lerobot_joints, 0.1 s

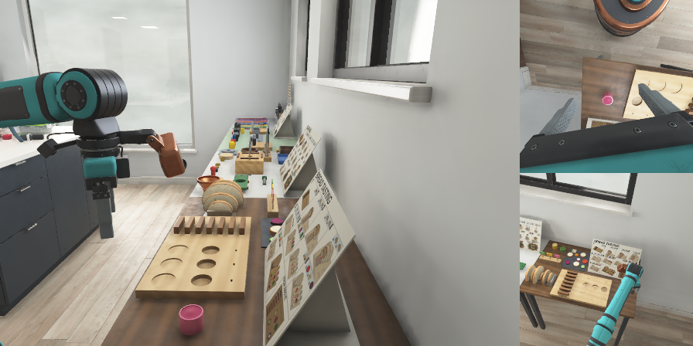R joints 37 -8 91 0 97 -37, 461 -298 261, 0 0 -100, 0 100 0, 110. Base. Camera 511 -954 520, 34 90 -27, 94 -35 1
{"j1.pos": 36.7, "j2.pos": -8.3, "j3.pos": 91.3, "j4.pos": 0.0, "j5.pos": 97.0, "j6.pos": -36.6, "grip.pos": 100, "forward.pos": 0.0, "left.pos": 0.0, "turn_left.pos": 0.0}

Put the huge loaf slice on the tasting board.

{"j1.pos": 31.6, "j2.pos": -7.6, "j3.pos": 89.1, "j4.pos": 0.0, "j5.pos": 98.6, "j6.pos": -29.0, "grip.pos": 100, "forward.pos": 0.0, "left.pos": 0.0, "turn_left.pos": 0.0}
